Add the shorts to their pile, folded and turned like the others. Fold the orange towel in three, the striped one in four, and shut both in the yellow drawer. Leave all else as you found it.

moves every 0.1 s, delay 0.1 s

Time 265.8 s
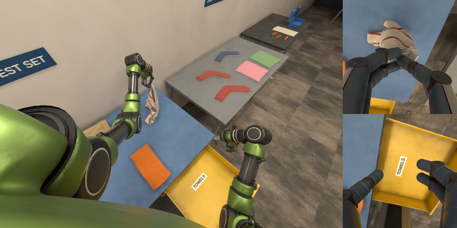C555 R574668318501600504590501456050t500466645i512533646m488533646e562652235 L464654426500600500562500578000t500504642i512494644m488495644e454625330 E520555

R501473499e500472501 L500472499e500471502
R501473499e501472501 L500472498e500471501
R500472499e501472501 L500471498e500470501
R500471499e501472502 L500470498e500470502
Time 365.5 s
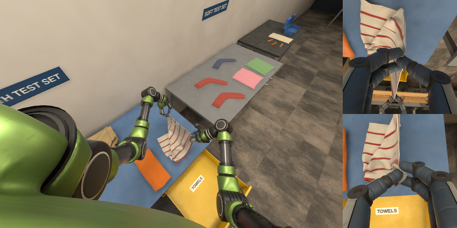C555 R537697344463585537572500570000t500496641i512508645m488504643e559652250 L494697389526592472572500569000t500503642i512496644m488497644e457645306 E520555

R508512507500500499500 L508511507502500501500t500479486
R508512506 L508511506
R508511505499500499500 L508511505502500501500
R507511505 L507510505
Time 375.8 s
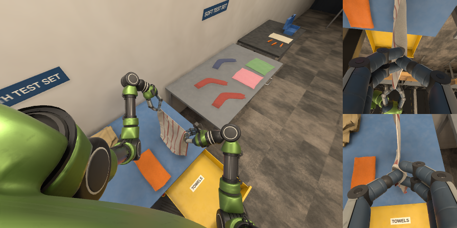C555 R522658330453571553573498568000t500496641i512508645m488504644e557655235 L480658374537585462572500570000t500503642i512495644m488497644e451647304 E520555

hold
hold
hold
hold
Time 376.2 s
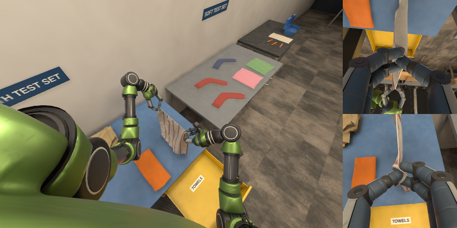C555 R522657330453571553573498568000t500496641i512508645m488504644e557655235 L480657373537585462572500570000t500503642i512495644m488497644e451647304 E520555

hold
hold
hold
hold
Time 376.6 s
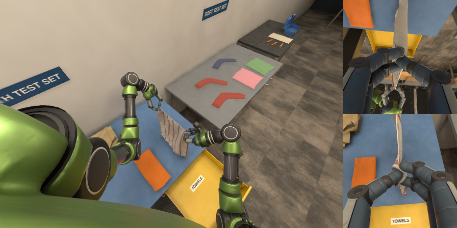C555 R522657330453571553573498568000t500496641i512508645m488504644e557655235 L480657373537585462572500570000t500503642i512495644m488497644e451647304 E520555

hold
hold
hold
hold
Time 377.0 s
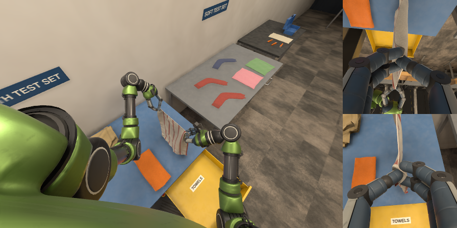C555 R522657330453571553573498568000t500496641i512508645m488504644e557655235 L480657373537585462572500570000t500503642i512495644m488497644e451647304 E520555

hold
hold
hold
hold
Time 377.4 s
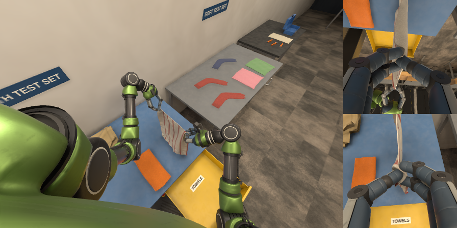C555 R522657330453571553573498568000t500496641i512508645m488504644e557655235 L480657373537585462572500570000t500503642i512495644m488497644e451647304 E520555

hold
hold
hold
hold
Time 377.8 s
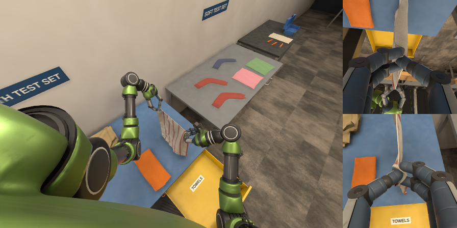C555 R522657330453571553573498568000t500496641i512508645m488504644e557655235 L480657373537585462572500570000t500503642i512495644m488497644e451647304 E520555

hold
hold
hold
hold
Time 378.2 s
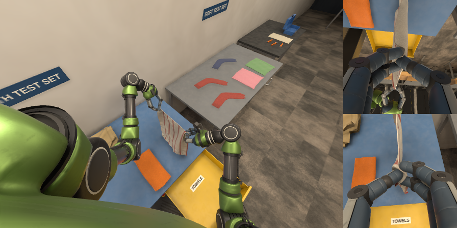C555 R522657330453571553573498568000t500496641i512508645m488504644e557655235 L480657373537585462572500570000t500503642i512495644m488497644e451647304 E520555

hold
hold
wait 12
R502497501501500501500 L502497501
R504495503502501502500 L504495503
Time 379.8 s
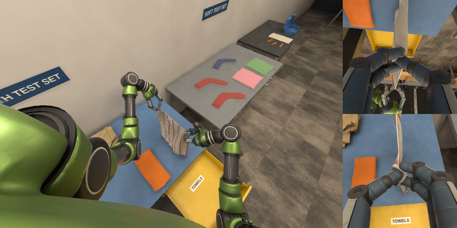C555 R522657330453571553573498568000t500496641i512508645m488504644e557655235 L480657373537585462572500570000t500503642i512495644m488497644e451647304 E520555

R506494505503501502500 L506493505
R508493505503501502500 L507492506
R509492506503500502500 L509491507
R510491507504500502500 L509490508
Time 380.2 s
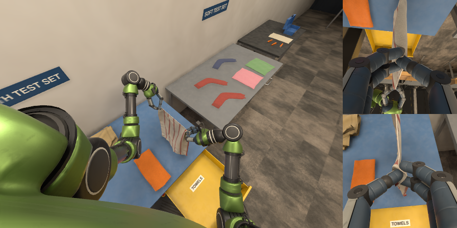C555 R524656332452568555574498567000t500496641i512508645m488504644e557655236 L482656375537585462572500569000t500503642i512495644m488497644e451645307 E520555

R510491509504501503500 L510490509
R510491509504501503500 L510490509
R511492510503501503500 L511491510
R512492510503501503500 L512491511
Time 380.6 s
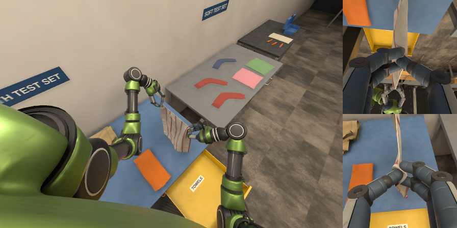C555 R527653335451565558575497567000t500496641i512508645m488504644e558655238 L485653379537585462572500569000t500503642i512495644m488497644e452643311 E520555

R513494510503501503500 L513493511
R514494511503501503500 L513494512
R514496511503501502500 L513496512
R514498512503501502500 L514497512
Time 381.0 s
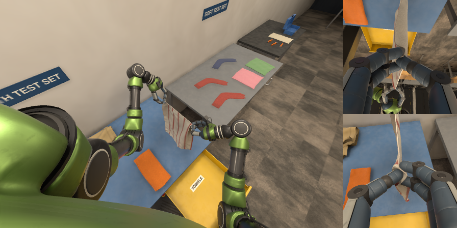C555 R531651339449561560575498566000t500496641i512508645m488504644e559655241 L489651383537585462572500569000t500503642i512495644m488497644e454641314 E520555

R514499512503501501500 L514498512
R515499512503501501500 L514499512501500501500
R515499512503501501500 L514499513
R515500512503501502500 L515499513
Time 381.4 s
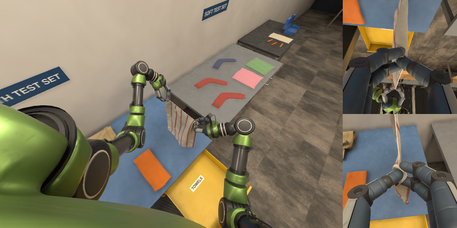C555 R536650343449559563576497565000t500496641i512508645m488504644e560654244 L493650387536585462572500569000t500503642i512495644m488497644e456638318 E520555

R515500512 L515499513
R515500512503500501500 L515499513501500500500
R515500512503500501500 L515500512
R514500512 L515499512
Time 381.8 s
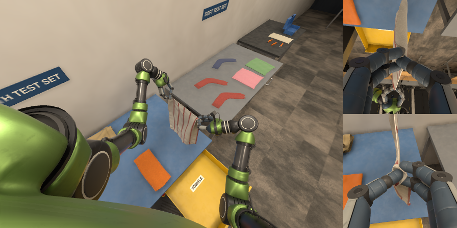C555 R540651348448556565576496565000t500496641i512508645m488504644e562653247 L498651392536585462572500569000t500503642i512495644m488497644e458636321 E520555

R514500512502501501500 L514499512501500501500
R514500512502501501500 L513500511
R514500511 L513500511
R514500511502501500500 L513500511
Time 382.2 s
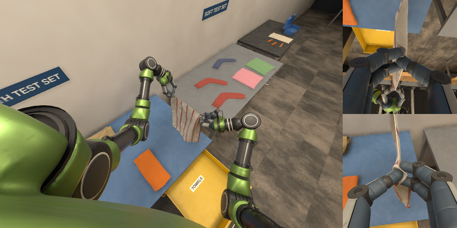C555 R545651352448554566577496564000t500496641i512508645m488504644e564652250 L503651396535586463572501569000t500503642i512495644m488497644e460633324 E520555

R513500510502501500500 L512500511501500500500
R512501509502501500500 L512500510
R511501509 L511501509
R510500508502500500500 L510500508
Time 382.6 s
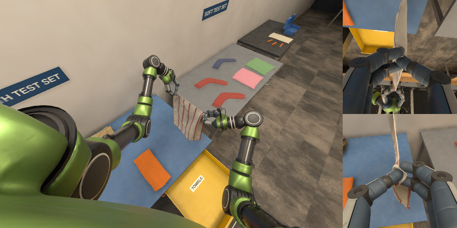C555 R549651356448552567577495563000t500496641i512508646m488504644e565651253 L507651400535586463572500569000t500503642i512495644m488497644e462630327 E520555

R509500507 L509500508
R508501506 L507500506501499501500
L505500504
hold
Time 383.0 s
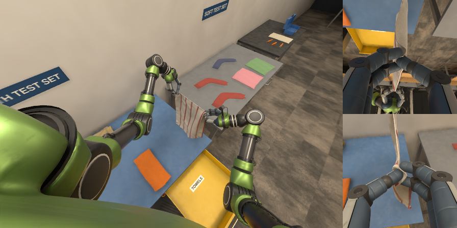C555 R552652359448551568577494564000t500496641i512508646m488504644e567650255 L510652403535586463572500569000t500503642i512495644m488497644e464628329 E520555

R501499499 L501499499500500500500
hold
hold
hold
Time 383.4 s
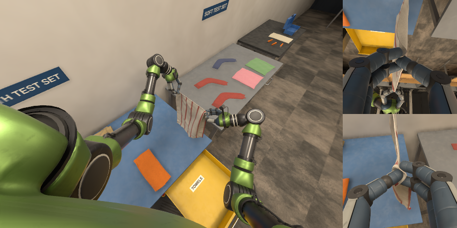C555 R552652359448551568577494563000t500496641i512508646m488504644e567650255 L510652403534587464572501569000t500503642i512495644m488497644e464628329 E520555

hold
hold
hold
hold
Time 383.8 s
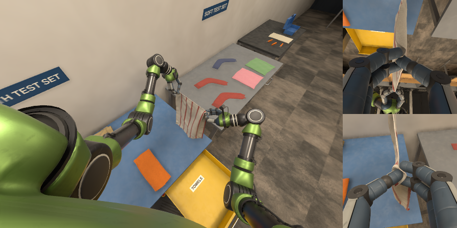C555 R552652359448551568577494563000t500496641i512508646m488504644e567650255 L510652403534587464572501569000t500503642i512495644m488497644e464628329 E520555

hold
hold
hold
hold
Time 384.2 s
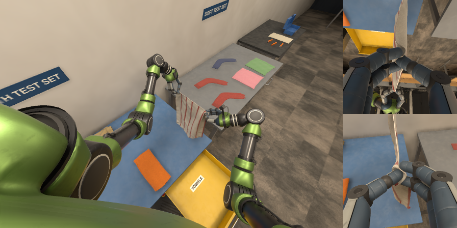C555 R552652359448551568577494563000t500496641i512508646m488504644e567650255 L510652403534587464572501569000t500503642i512495644m488497644e464628329 E520555

hold
hold
hold
hold
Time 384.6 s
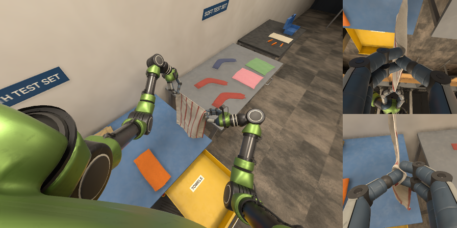C555 R552652359448551568577494563000t500496641i512508646m488504644e567650255 L510652403534587464572501569000t500503642i512495644m488497644e464628329 E520555

hold
hold
hold
hold
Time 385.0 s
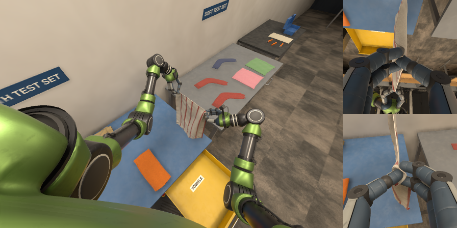C555 R552652359448551568577494563000t500496641i512508646m488504644e567650255 L510652403534587464572501569000t500503642i512495644m488497644e464628329 E520555

hold
hold
hold
hold
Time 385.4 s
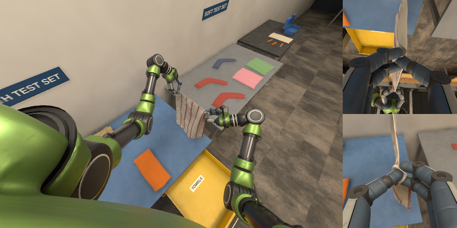C555 R552652359448551568577494563000t500496641i512508646m488504644e567650255 L510652403534587464572501569000t500503642i512495644m488497644e464628329 E520555

hold
hold
hold
hold
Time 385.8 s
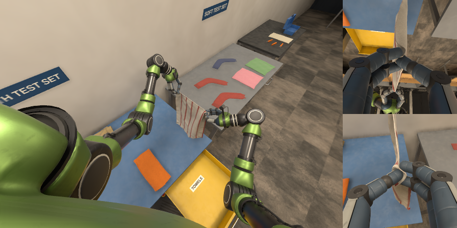C555 R552652359448551568577494563000t500496641i512508645m488504644e567650255 L510652403534587464572501569000t500503642i512495644m488497644e464628329 E520555

hold
hold
hold
hold
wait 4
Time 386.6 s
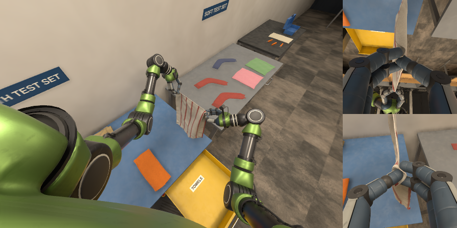C555 R552652359448551568577494563000t500496641i512508646m488504644e567650255 L510652403534587464572501569000t500503642i512495644m488497644e464628329 E520555

hold
hold
hold
hold
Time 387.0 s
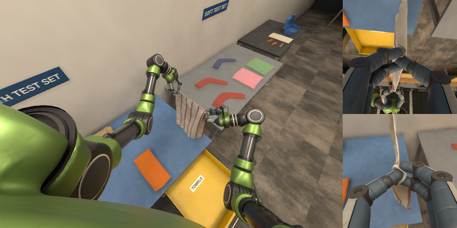C555 R552652359448551568577494563000t500496641i512508646m488504644e567650255 L510652403534587464572501569000t500503642i512495644m488497644e464628329 E520555

hold
hold
hold
hold
hold
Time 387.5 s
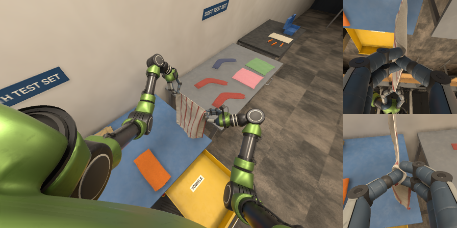C555 R552652359448551568577494563000t500496641i512508645m488504644e567650255 L510652403534587464572501569000t500503642i512495644m488497644e464628329 E520555

hold
hold
hold
R498501496 L497500497
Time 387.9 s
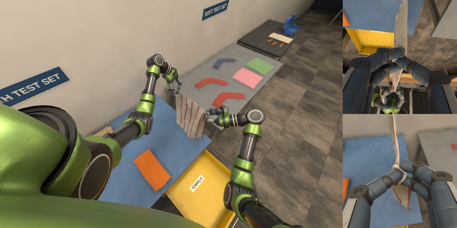C555 R552652359448551568577494563000t500496641i512508645m488504644e567650255 L510652403534587464572501569000t500503642i512495644m488497644e464628329 E520555

R496502494 L495501495
R493503492499500500500 L493503492
R492503491499499500500 L491503491
R491504490 L490504490
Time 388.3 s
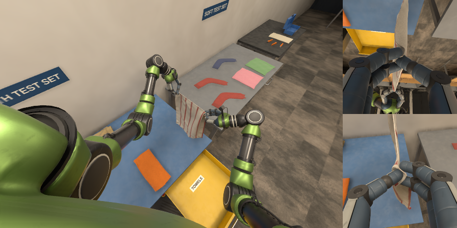C555 R551653358448552568577494563000t500496641i512508645m488504644e566651253 L509652402534587464572500569000t500503642i512495644m488497644e463630327 E520555

R490505489499499499500 L490504490
R490505489499499499500 L490505489
R489505488498499499500 L489505488
R488505487 L488505487
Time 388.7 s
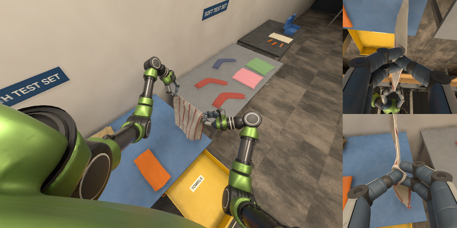C555 R548654355448553567576494564000t500496641i512508645m488504644e564652251 L506654399535587464572500569000t500503642i512495644m488497644e461633324 E520555

R488505486498499499500 L487505487501500499500
R487505486498499499500 L486505486501500500500
R487505486497499498500 L486505486
R486506485497499498500 L486505485
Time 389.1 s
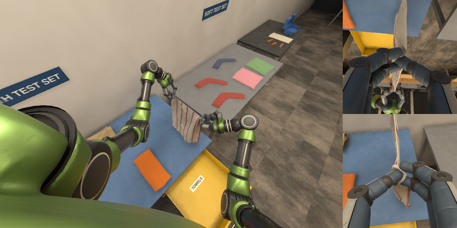C555 R544656351448555565576495565000t500496641i512508645m488504644e562653247 L501656395535587465572499569000t500503642i512495644m488497644e459636320 E520555

R486505485496499497500 L486506485501500501500
R485505485496499497500 L485506485
R485505484496500497500 L485506484
R485506484496500497500 L485505484
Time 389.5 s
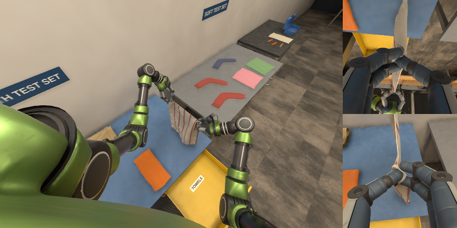C555 R539658346449560562575496566000t500496641i512508645m488504644e560654244 L497658391534587466572499570000t500503642i512495644m488497644e457640316 E520555

R485505484496500497500 L485505483501501501500
R484506484496499497500 L485506484
R485506484496499496500 L485507484501500501500
R485507484495499496500 L485508484501500501500
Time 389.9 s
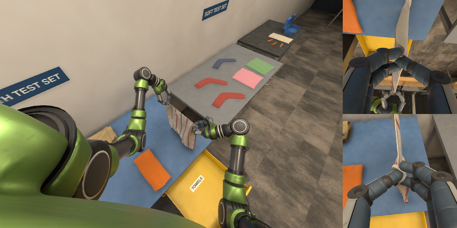C555 R534661342451564559575496566000t500496641i512508645m488504644e559655241 L492660386533588466572499569000t500503642i512495644m488497644e455643311 E520555

R485508484495499496500 L485509484
R485509485495499497500 L485509484501500501500
R485509485495499497500 L486509485
R486510485495499497500 L486510485501500501500
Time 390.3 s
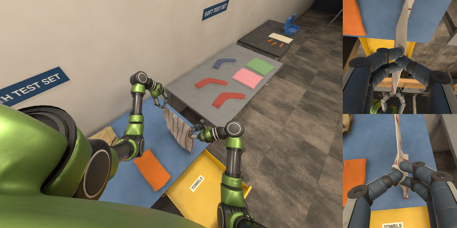C555 R529664337453570555574496567000t500496641i512508645m488504644e557655238 L487663381533589467572499569000t500503642i512495644m488497644e453646306 E520555

R486510485495499496500 L487510485
R487511486494499496500 L487511485501500502500
R487511487494499496500 L487511486
R488511488494499497500 L488511487
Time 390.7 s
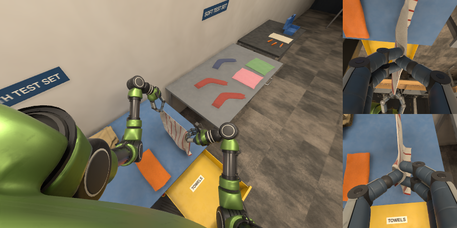C555 R525667333456575550573497568000t500496641i512508645m488504644e557655236 L482667377531589468572499569000t500503642i512495644m488497644e452648301 E520555

R489511488495499497500 L489511488
R490511489495499497500 L490512488501500501500
R490512489495499497500 L490512489
R491512490 L491512489501500501500
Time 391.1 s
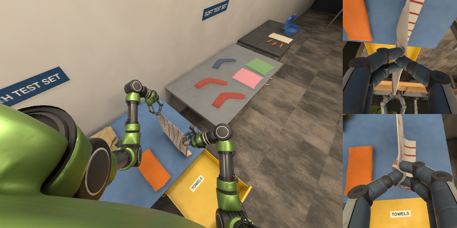C555 R521671329458579545572499569000t500496641i512508645m488503644e556655235 L479671373531590469572500569000t500503642i512495644m488497644e451650296 E520555

R491512490497500498500 L492512490501500501500
R492511491 L493511491501500501500
R493511491499500499500 L493511492501500501500
R494511492499500499500 L494511492501500501500
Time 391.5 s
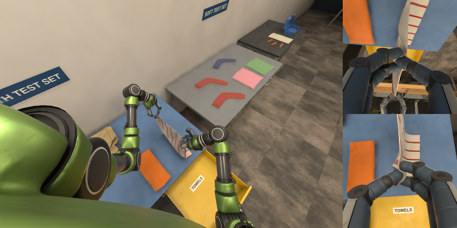C555 R518675327460582542572500569000t500496641i512508645m488503643e556656233 L476675371530591470572499569000t500503642i512495644m488497644e451651292 E520555

R494511493499500499500 L494510493
R495510494499500499500 L495510493501500501500
R495508494499500499500 L496509494
R497505496 L497506495
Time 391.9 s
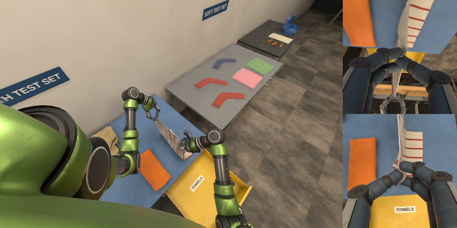C555 R515677327461583541572500569000t500496641i512508645m488503643e555654233 L473677371529591471572499570000t500503642i512495644m488497644e450651292 E520555

hold
hold
hold
hold
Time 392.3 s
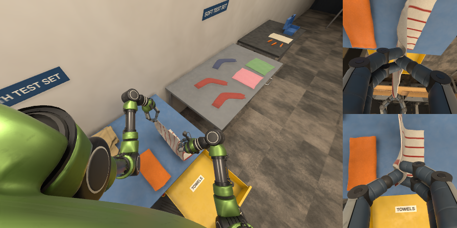C555 R514678327461583540572500569000t500496641i512508645m488503643e555654233 L472678370529591471572499570000t500503642i512495644m488497644e450651291 E520555

hold
hold
hold
hold
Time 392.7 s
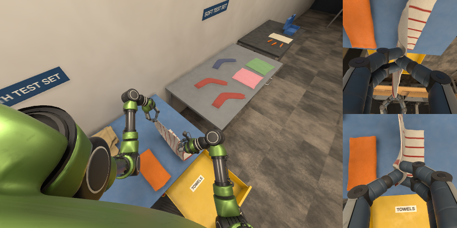C555 R515680324461583540572500569000t500496641i512508645m488503643e556656230 L473680368529591471572500569000t500503642i512495644m488497644e451652289 E520555

hold
hold
hold
hold
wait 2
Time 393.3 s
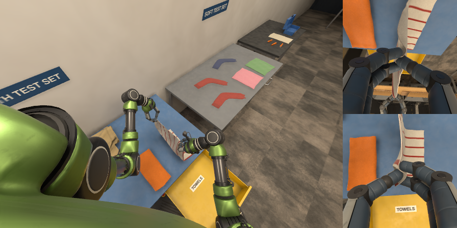C555 R514678327461583540572500569000t500496641i512508645m488503643e555654233 L472678370529591471572500570000t500503642i512495644m488497644e450651291 E520555

hold
hold
hold
hold
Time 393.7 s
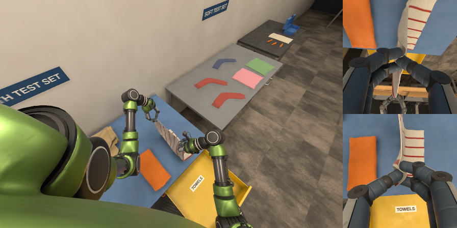C555 R514678327461583540572500569000t500496641i512508645m488503643e555654233 L472678370529591471572500570000t500503642i512495644m488497644e450651291 E520555

hold
hold
hold
hold
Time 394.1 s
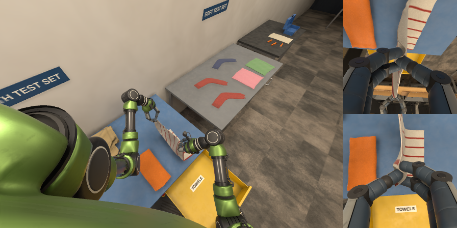C555 R514678327461583540572500569000t500496641i512508645m488503643e555654233 L472678370529591471572500570000t500503642i512495644m488497644e450651291 E520555

hold
hold
hold
hold
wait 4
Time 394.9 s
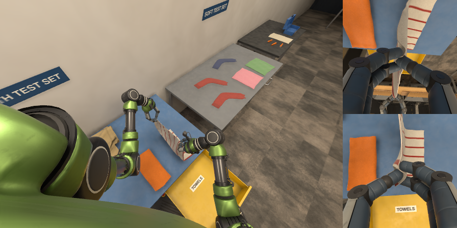C555 R514678327461583540572500569000t500496641i512508645m488503643e555654233 L472678370529591471572500570000t500503642i512495644m488497644e450651291 E520555

hold
hold
hold
hold
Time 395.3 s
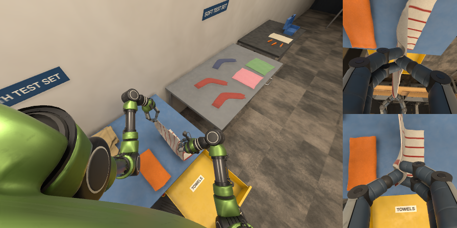C555 R514678327461583540572500569000t500496641i512508645m488503643e555654233 L472678370529591471572500570000t500503642i512495644m488497644e450651291 E520555

hold
hold
hold
hold
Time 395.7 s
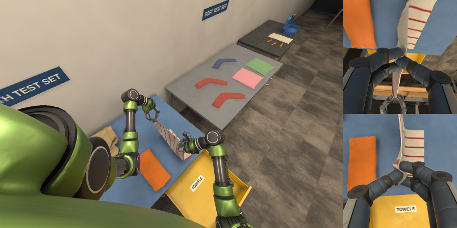C555 R514678327461583540572500569000t500496641i512508645m488503643e555654233 L472678370529591471572500570000t500503642i512495644m488497644e450651291 E520555

hold
hold
hold
hold
